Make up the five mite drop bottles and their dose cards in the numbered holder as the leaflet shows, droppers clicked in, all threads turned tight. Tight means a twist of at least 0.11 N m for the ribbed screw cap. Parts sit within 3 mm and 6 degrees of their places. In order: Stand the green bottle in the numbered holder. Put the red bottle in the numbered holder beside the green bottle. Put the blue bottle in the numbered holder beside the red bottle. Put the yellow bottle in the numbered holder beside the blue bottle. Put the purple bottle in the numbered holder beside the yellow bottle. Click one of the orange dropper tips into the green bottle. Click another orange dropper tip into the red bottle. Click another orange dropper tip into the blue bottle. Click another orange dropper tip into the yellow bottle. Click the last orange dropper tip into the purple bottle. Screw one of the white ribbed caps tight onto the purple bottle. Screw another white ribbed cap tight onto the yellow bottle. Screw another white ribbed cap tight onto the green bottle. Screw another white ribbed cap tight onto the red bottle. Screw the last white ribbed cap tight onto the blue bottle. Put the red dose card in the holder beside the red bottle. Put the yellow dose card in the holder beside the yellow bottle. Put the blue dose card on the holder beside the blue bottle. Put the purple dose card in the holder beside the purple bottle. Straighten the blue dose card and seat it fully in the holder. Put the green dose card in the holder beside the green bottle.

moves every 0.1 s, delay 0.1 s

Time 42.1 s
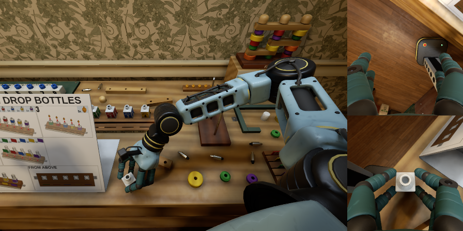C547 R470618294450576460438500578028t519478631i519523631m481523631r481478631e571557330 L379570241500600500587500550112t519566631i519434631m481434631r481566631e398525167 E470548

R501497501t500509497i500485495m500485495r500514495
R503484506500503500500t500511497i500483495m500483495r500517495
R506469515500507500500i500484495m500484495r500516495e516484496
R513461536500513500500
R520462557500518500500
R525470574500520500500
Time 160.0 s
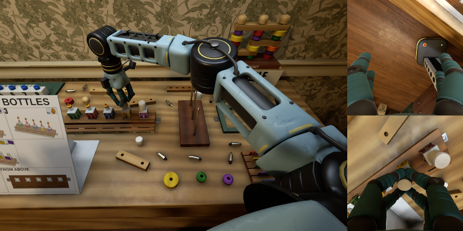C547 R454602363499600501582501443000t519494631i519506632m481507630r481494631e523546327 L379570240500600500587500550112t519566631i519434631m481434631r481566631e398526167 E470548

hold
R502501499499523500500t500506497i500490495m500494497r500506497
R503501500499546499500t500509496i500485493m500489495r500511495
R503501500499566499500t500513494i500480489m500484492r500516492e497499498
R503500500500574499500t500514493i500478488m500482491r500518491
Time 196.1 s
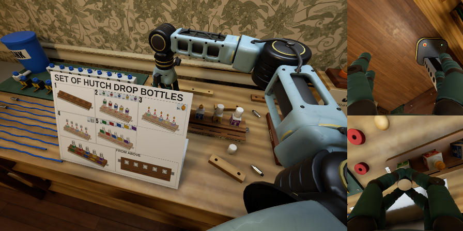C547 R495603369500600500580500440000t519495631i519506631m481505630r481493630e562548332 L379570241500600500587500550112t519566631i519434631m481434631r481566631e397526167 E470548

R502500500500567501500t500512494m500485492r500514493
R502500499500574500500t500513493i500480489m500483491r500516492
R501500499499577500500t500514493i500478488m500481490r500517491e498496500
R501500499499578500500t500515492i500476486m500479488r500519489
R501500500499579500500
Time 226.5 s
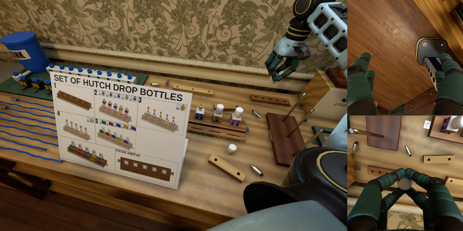C547 R589583378501600499400501490000t519494631i519506631m481506632r481494632e602552308 L379570241500600500587500550112t519566631i519434631m481434631r481566631e397526167 E470548

R407504500500445501500e474505526 Le500500500
R407506494500445501500
R408508488500445502500
R409510483500445502500
R410511478500445502500
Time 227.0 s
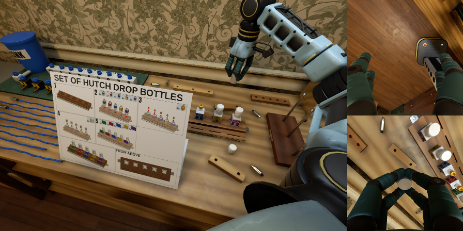C547 R553586378501600499434500425000t519494631i519506631m481506632r481494632e592555319 L379570241500600500587500550112t519566631i519434631m481434631r481566631e397526167 E470548

R411513473500444501500
R414515470500442501500e462507522
R422518469499439501500e463507519
R434519471499440501500e467508515
R456515479499455501500e478507509
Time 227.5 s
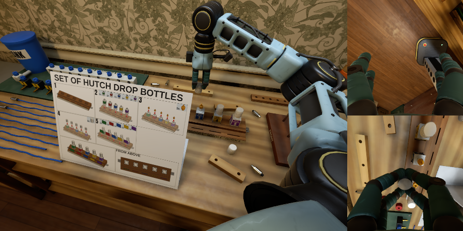C547 R520591368501600500506500400000t519494631i519506631m481506632r481494632e578558327 L379570241500600500587500550112t519566631i519434631m481434631r481566631e397526167 E470548

R477509488500473501500e487505505
Re495501502
hold
hold
hold
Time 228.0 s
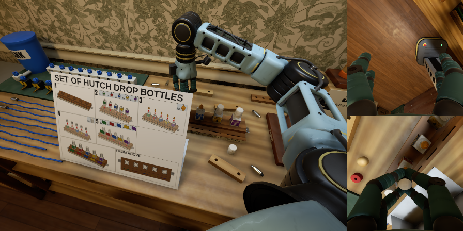C547 R511594365501600500537499407000t519494631i519506631m481506632r481494632e575559328 L379570240500600500587500550112t519566631i519434631m481434631r481566631e397526167 E470548

R501500499500488501500
R502501499500476501500
R503502499500467501500
R503503500500466501500
R502503500500471501500
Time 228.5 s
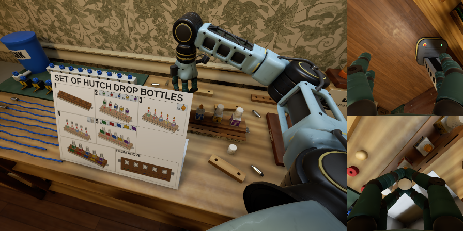C547 R512595365500600500557500418000t519494631i519506631m481506632r481494632e576559328 L379570240500600500587500550112t519566631i519434631m481434631r481566631e397526167 E470548

R502504500500477500500
R501508499501485500500
R501513499
R501516499
R501516499
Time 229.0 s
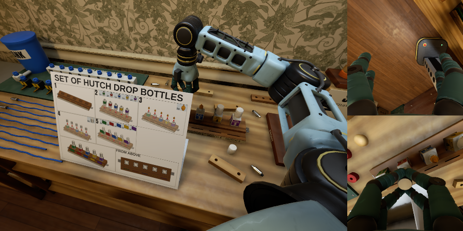C547 R512598365500600500576500435000t519494631i519506631m481506632r481494632e577560327 L379570241500600500587500550112t519566631i519434631m481434631r481566631e397526167 E470548

R501513499
R501510499
hold
hold
hold
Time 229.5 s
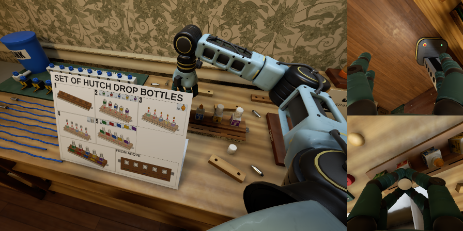C547 R512602365500600500577500436000t519494631i519506631m481506632r481494632e577561327 L379570241500600500587500550112t519566631i519434631m481434631r481566631e397526167 E470548

R501500500499523500500t500507497i500489495m500488494r500513494
R501501500499546500500t500511495i500483491m500481490r500520490
R501501500499565500500t500515492i500478487m500476486r500524486e498500501
R501501500500573500500
R501501500500576500500i500479488
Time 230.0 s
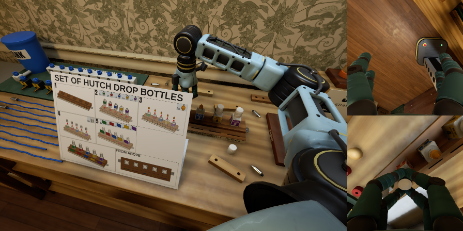C547 R512603365500600499540500409000t519495630i519505630m481506631r481495631e577562327 L379570241500600500587500550112t519566631i519434631m481434631r481566631e397526167 E470548

R501500500500577500500
R501500500500578500500
R501500499499578500500e498500501
R501500499499578500500
R501500499499578500500
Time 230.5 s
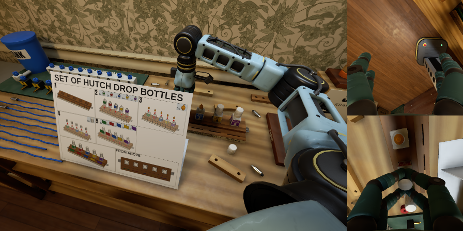C547 R512603365500600500442500418000t519495630i519505630m481506631r481495631e577562327 L379570241500600500587500550112t519566631i519434631m481434631r481566631e397526167 E470548

R501501499499577500500
R501500500500577499500
R501500500500577499500
R501500500500578500500e500500500
R501501499500578500500
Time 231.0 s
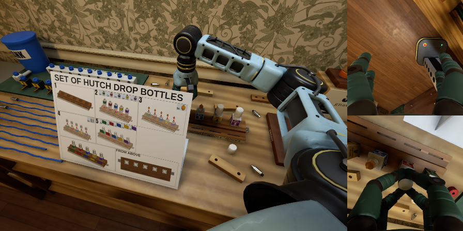C547 R512603365500600500400500508000t519495630i519505630m481505631r481495631e577563327 L379570241500600500587500550112t519566631i519434631m481434631r481566631e397526167 E470548

R501500499500578500500
R501500499500578500500
R501500500500578500500
R501500500500577500500
R501500499500577500500e499502500
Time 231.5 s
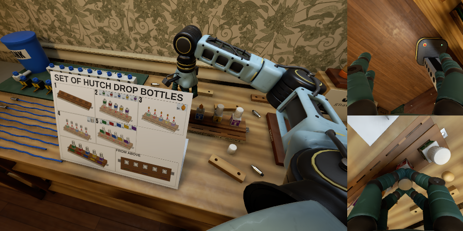C547 R512603365500600500457500590000t519495630i519505630m481505631r481495631e576564327 L379570241500600500587500550112t519566631i519434631m481434631r481566631e397526167 E470548

R501501499500577500500
R501501499500578500500
R501500499500578500500
R501500499500578500500e500501500
R501500500500577500500
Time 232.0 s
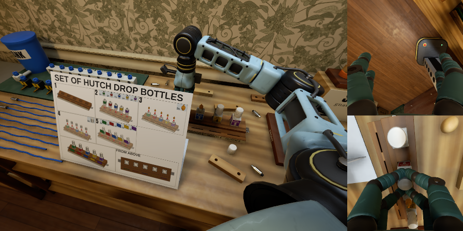C547 R512603365500600499556501583000t519495630i519505630m481505631r481495631e576565327 L379570241500600500587500550112t519566631i519434631m481434631r481566631e397526167 E470548

R501500500500577500500
R501500500500578500500
R501500499500574499500
R501500499500553499500t499508496i500486492m500484491r500516491
R501500499500524500500t499498499i500499498m500498497r500502497
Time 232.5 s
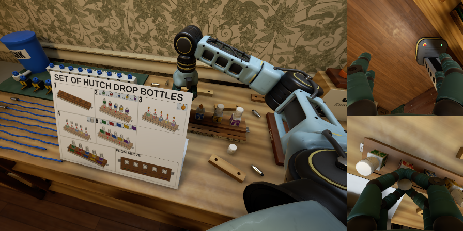C547 R512603365500600499600500496000t519497630i519504630m481505631r481495631e576566327 L379570241500600500587500550112t519566631i519434631m481434631r481566631e397526167 E470548

R500500499500487500500t499490501i500510501m500508499r500492499
R500500500500456500500t500490502i500511502m500508500r500491500e501496500
R500500500500436500500t500491502i500510502r500491501
R501500499500427501500t500494501i500505501r500494501
R501500499500424501500m500502500
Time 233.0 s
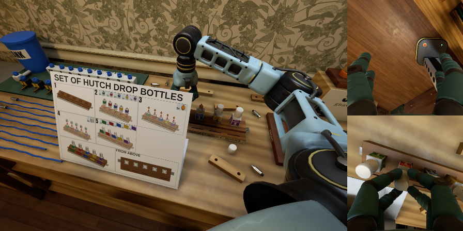C547 R512603365500600499596500526012t519486631i519513631m481513631r481486631e576565327 L379570240500600500587500550112t519566631i519434631m481434631r481566631e397526167 E470548

R501499499500423501500t500500499r500499500
R501499499501423501500t500502500r500501500
R501499499501422501500
R501499499500422500500e500495501
R501500499500422500500
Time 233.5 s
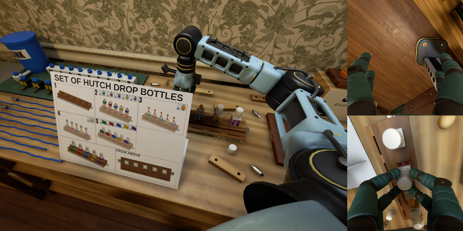C547 R512603365500600500527500596013t519485631i519515631m481514631r481485631e577565327 L379570241500600500587500550112t519566631i519434631m481434631r481566631e397526167 E470548

R501500500500423500500
R501500500500423500500
R501499500500423501500
R500499499500422500500
R500499499500422500500
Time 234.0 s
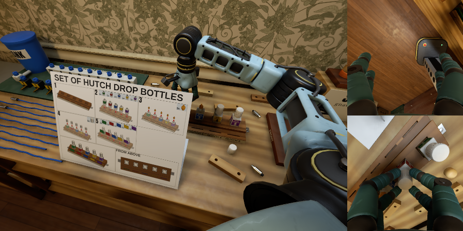C547 R512603365500600500431500572013t519486631i519515631m481514631r481486631e577564327 L379570241500600500587500550112t519566631i519434631m481434631r481566631e397526167 E470548

R500500499500422500500e501496500
R501500499500423500500
R501500499500423501500
R501499499500423500500
R501499499500423500500
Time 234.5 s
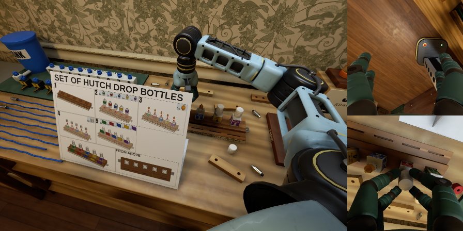C547 R512603365500600500403500477013t519486631i519515631m481514631r481486631e577562327 L379570241500600500587500550112t519566631i519434631m481434631r481566631e397526167 E470548

R501499500500423500500
R501500499500422500500
R501500499500422501500e501497500
R501500499500422501500
R501499499500423501500
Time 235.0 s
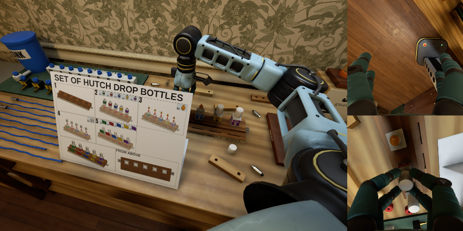C547 R512603365500600499471499404013t519486631i519515631m481514631r481486631e577562327 L379570241500600500587500550112t519566631i519434631m481434631r481566631e397526167 E470548

R500499499501423500500t500506500i500495500m500495500r500505500
R500499500501423500500
R500499499501426501500t500506500i500495500r500506500
R501500499500445501500t500506500i500495500m500495500r500506500
R501500499i500495500m500495500r500506500
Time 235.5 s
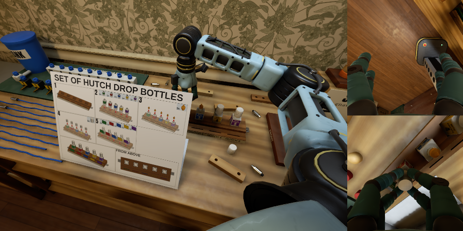C547 R512603365500600500566500425002t519492631i519510631m481510631r481491631e577562327 L379570241500600500587500550112t519566631i519434631m481434631r481566631e397526167 E470548

Ri500495500m500495500
Rt500504498i500494498m500495498r500506498
Rt500509495i500486493m500488494r500514493
Rt500513494i500481490m500483491r500519490
Rt500516491i500477486m500478487r500523486
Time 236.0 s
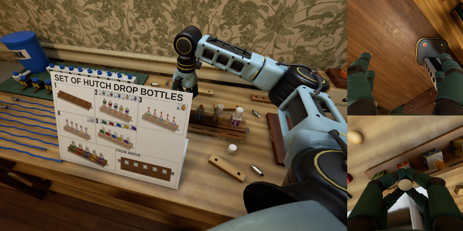C547 R512603365500600499579500439000t519495631i519507631m481506631r481495631e577562327 L379570241500600500587500550112t519566631i519434631m481434631r481566631e397526167 E470548

Rt500511494i500483491m500485492r500516491
R501499499500504500500t500510495
R501499499501523500500e501497500
R501499500501545500500r500514493
R501499500501564500500
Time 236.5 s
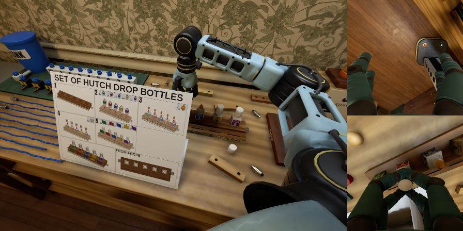C547 R512603365500600500572500430000t519497630i519505630m481504630r481497630e577561327 L379570240500600500587500550112t519566631i519434631m481434631r481566631e397526167 E470548

R501500500500573499500t499510495i500484491m500485492r500515492
R501500499500577500500t499512494i500482490m500482491r500517490
R501500499500578500500t499513493i500480488m500480489r500519488
R501500499500578500500e498500501
R501500499500578500500
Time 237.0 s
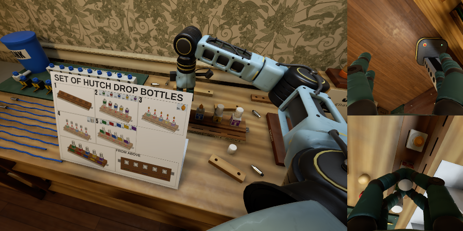C547 R512603365500600501483501401000t519497630i519504630m481505631r481498630e577562327 L379570241500600500587500550112t519566631i519434631m481434631r481566631e397526167 E470548

R501500499500578500500
R501500499500578500500
R501500499500578500500
R501499500500579500500
R501499500500579501500e500500500
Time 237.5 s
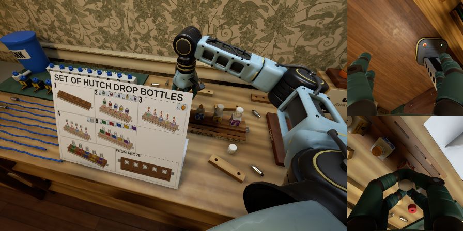C547 R512603365501600500406501465000t519497630i519504630m481506631r481499629e577563327 L379570241500600500587500550112t519566631i519434631m481434631r481566631e397526167 E470548

R501500499500579501500m500479487
R501500499501578501500
R501500499500578500500
R501500500500578500500
R500500500500578500500
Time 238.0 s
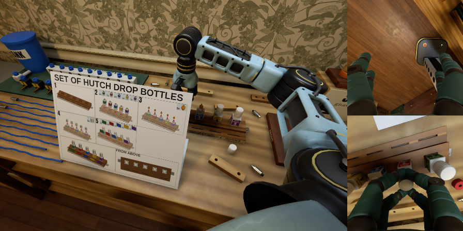C547 R512603365500600500423500564000t519497630i519504630m481507631r481500629e577564327 L379570241500600500587500550112t519566631i519434631m481434631r481566631e397526167 E470548

R500499499501578501500
R500500499501578500500r500517490e499502500
R501500499501578500500
R501500499500578500500
R501499499500578501500
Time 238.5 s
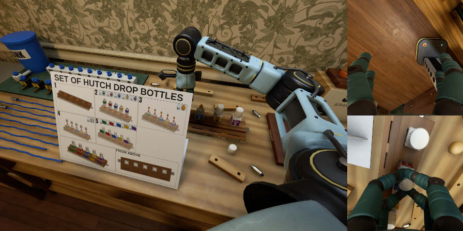C547 R512604365501600500517500599000t519497630i519504630m481507631r481500629e576565327 L379570241500600500587500550112t519566631i519434631m481434631r481566631e397526167 E470548

R501499499501578501500e500501500
R501499499501579500500
R501500499501579500500
R501500499500578500500
R501500499500574501500i500480489m500477487
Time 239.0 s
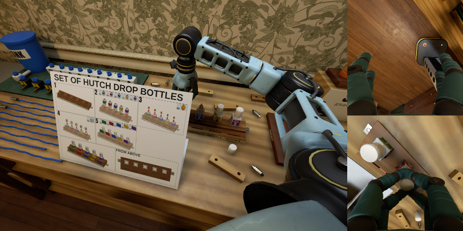C547 R512603365501600501594499534000t519496631i519504630m481507631r481501628e576566327 L379570241500600500587500550112t519566631i519434631m481434631r481566631e397526167 E470548

R501500500500553501500t500508495i500487492m500484491r500509494
R501499500500525500500t500497499i500500498m500496497r500495500
R501499499500487500500t500490501i500509501m500506500r500486503e499497501
R501499499500456499500t500489501i500511502m500507500r500486503
R501499499500436500500t500490501i500512502m500509501r500486503
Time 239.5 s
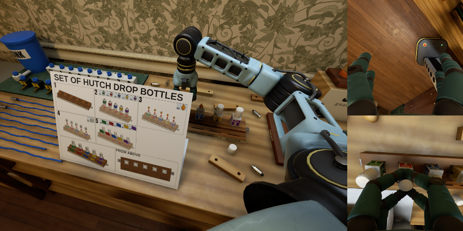C547 R512604365500600500600500491000t519491630i519507630m481508630r481495629e576566326 L379570240500600500587500550112t519566631i519434631m481434631r481566631e397526167 E470548

R500499499500427500500t500496500i500509501m500507500
R501500499500424500500r500497500
R501500499500423500500t500501500i500501500m500501500e502495500
R501500500500423500500i500498500m500499500r500501500
R501499500500423500500
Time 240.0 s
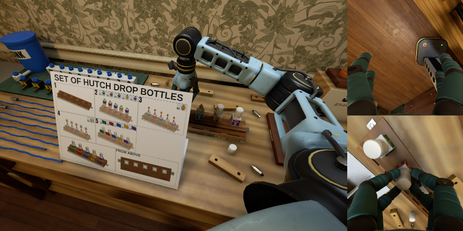C547 R512604365500600500564499577016t519485631i519517631m481516631r481485631e577565326 L379570240500600500587500550112t519566631i519434631m481434631r481566631e397526167 E470548

R501499500500423500500i500498500
R500499499500422500500m500499500
R500500499500422500500
R500500499500422500500
R501500499500423499500e499497501
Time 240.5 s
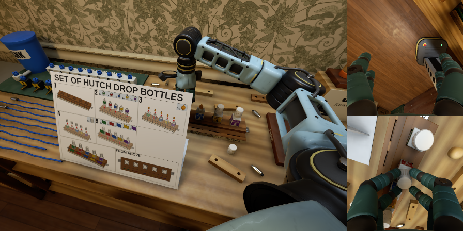C547 R512604365500600501466499594013t519486631i519515631m481515631r481485631e577564327 L379570241500600500587500550112t519566631i519434631m481434631r481566631e397526167 E470548

R501499499500423499500
R501499499500423499500
R501499499499422500500
R501499499499422500500
R501500500500422500500e500494501
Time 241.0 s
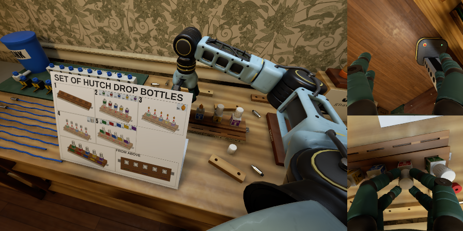C547 R512604365500600500402500519013t519486631i519515631m481515631r481485631e577563327 L379570241500600500587500550112t519566631i519434631m481434631r481566631e397526167 E470548

R501500500500423500500
R501500500500423499500
R501499499500423499500
R500499499500422500500
R500499499500422500500
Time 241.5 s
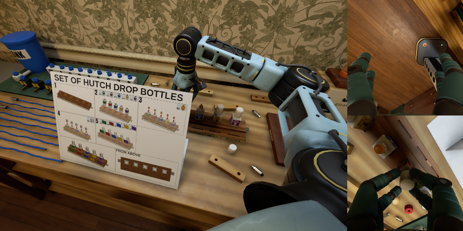C547 R512604365500600500434500425013t519486631i519515631m481515631r481485631e577562327 L379570241500600500587500550112t519566631i519434631m481434631r481566631e397526167 E470548

R500499499500422500500
R501500499500423500500
R501500499500423500500t500504500i500495500m500496500r500505500
R501500499500423500500e501496500
R501499499500426500500t500504500i500495500m500496500r500505500
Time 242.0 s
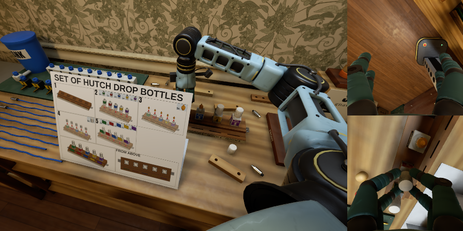C547 R512604365500600500531500405009t519487631i519513631m481513631r481487631e577562327 L379570241500600500587500550112t519566631i519434631m481434631r481566631e397526167 E470548

R501499499500445500500t500504500i500495500m500496500r500505500
Rt500504500i500495500m500496500r500505500
Rt500504500i500495500m500496500r500505500
Rt500504500i500496500m500496500r500501500
Rt500502499i500495498m500497499r500505498
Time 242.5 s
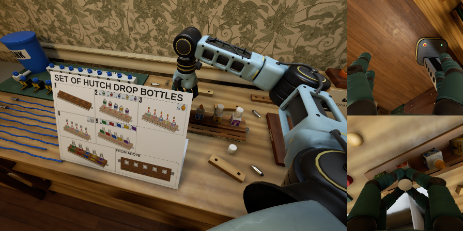C547 R512604365500600500578500438000t519493631i519507632m481508631r481493632e577561327 L379570241500600500587500550112t519566631i519434631m481434631r481566631e397526167 E470548

Rt500508496i500486493m500487494r500515493
R501500500501504500500t500514493i500478488m500480489r500523488
R501500500501523500500t500515492i500476486m500478487r500524486
R501499499501546501500t500512494i500480489m500482490r500519489
R501499499500564501500t500509496i500483492m500485493r500516492
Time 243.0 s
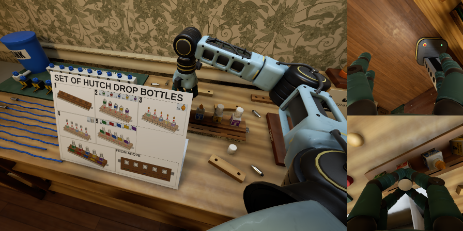C547 R512604365500600501571500430000t519495630i519506631m481506630r481495631e577561327 L379570241500600500587500550112t519566631i519434631m481434631r481566631e397526167 E470548

R501500499500573501500t500511495i500481490m500483491r500518490
R500500499500576501500t500512494i500479489m500481490r500520489e498500501
R500500499500577500500t500514493i500478487m500479488r500522487
R500500499500578500500
R501500499499578501500
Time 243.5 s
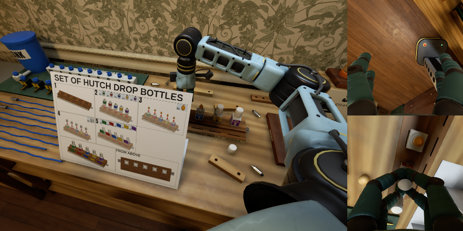C547 R512604365500600501483501402000t519495630i519505631m481506631r481496631e577562327 L379570241500600500587500550112t519566631i519434631m481434631r481566631e397526167 E470548

R501500500500578501500
R501499500500578501500
R501499500500578500500e500499500
R501500500500578501500
R501500499500578501500
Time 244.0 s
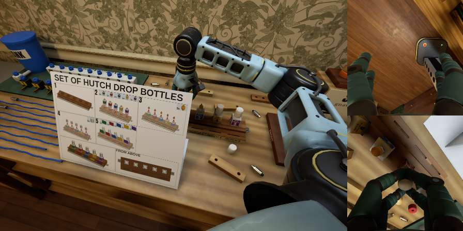C547 R512604365500600501406500466000t519495630i519505631m481506631r481496631e577563327 L379570241500600500587500550112t519566631i519434631m481434631r481566631e397526167 E470548

R501500499500578501500
R501500499500578501500
R501500500500578501500
R501500500500579500500
R501500499500578500500
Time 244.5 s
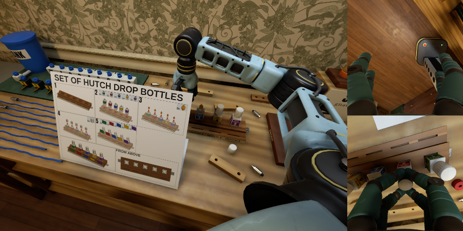C547 R512604365500600501423499564000t519495630i519505631m481506631r481496631e577564327 L379570241500600500587500550112t519566631i519434631m481434631r481566631e397526167 E470548

R500500499500578500500e499501500
R500500499500578501500
R501500499500578501500
R501500499500578501500
R501499499500578500500
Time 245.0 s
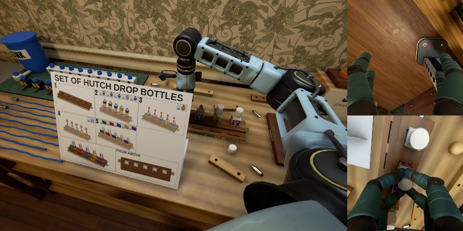C547 R512604365500600500517500599000t519495630i519505631m481506631r481496631e577565326 L379570241500600500587500550112t519566631i519434631m481434631r481566631e397526167 E470548

R501499500500578500500
R501500500500578500500e499502500
R501500499500578500500
R501500499500578500500
R501500499500574500500r500521488
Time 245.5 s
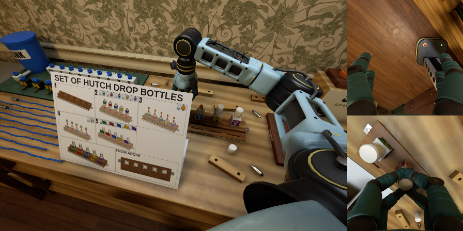C547 R512604365500600500594500535000t519495630i519505631m481506631r481496631e576566326 L379570241500600500587500550112t519566631i519434631m481434631r481566631e397526167 E470548

R501500499501553500500t499508495i500486491m500486492r500513492
R501500499501525500500t499496499i500501497m500500498r500498498
R500499499501489500500t500488500i500512500m500510500r500488500
R500499500500460500500t500489501i500513501m500511501r500487501
R500499500498441500500t500491501r500488501e498495502
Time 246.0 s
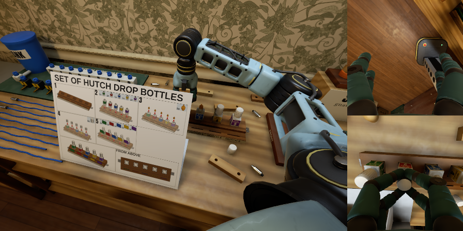C547 R512604365500600501600500490006t519487630i519510630m481510630r481490630e576567326 L379570240500600500587500550112t519566631i519434631m481434631r481566631e397526167 E470548

R500500500496433499500t500494501r500492501
R500500500493431496500t500497500i500502500r500496500
R499500500490431492500t500500501r500499500e478492509
R499501499490431488500t500501500m500501500r500501500e475483511
R498501499491431486500e477475510
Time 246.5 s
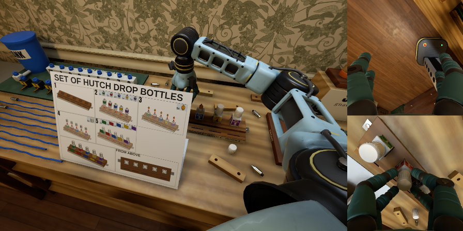C547 R512604365507600495571499571021t519481631i519518631m481517631r481480631e571564329 L379570241500600500587500550112t519566631i519434631m481434631r481566631e397526167 E470548

R499501498494430484500t500501500e479472509
R500500498496431483500e484475506
R501500498500431483500
R501501497502431483500t500506500i500495500m500495500r500505500
R501501497506431483500e508490499
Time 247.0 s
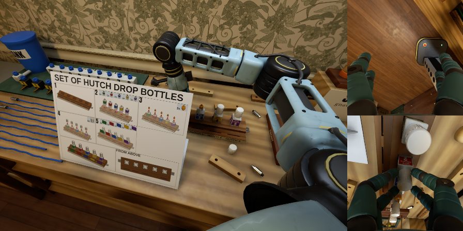C547 R512605365530595506485498599020t519482631i519518631m481518631r481482631e566556331 L379570240500600500587500550112t519566631i519434631m481434631r481566631e397526167 E470548

R502502497508435485500t500506500i500495500m500495500r500505500
R502500498507452489500t500506500i500495500m500495500r500505500
R502500498504472494500t500506500i500495500m500495500r500505500
R501500499501488497500t500506500i500495500m500499500r500505500
Rt500506500i500500499r500506500
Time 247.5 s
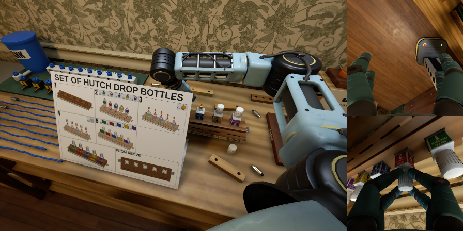C547 R512605365531588536425499566005t519491632i519512632m481512632r481489631e570553330 L379570241500600500587500550112t519566631i519434631m481434631r481566631e397526167 E470548

Rt500504498i500494498m500493498r500505498
Rt499509495i500485493m500484493r500512494
Rt499513492i500476488m500475488r500519489
Rt499515492i500476488m500476488r500520489
Ri500477488m500479489r500518490
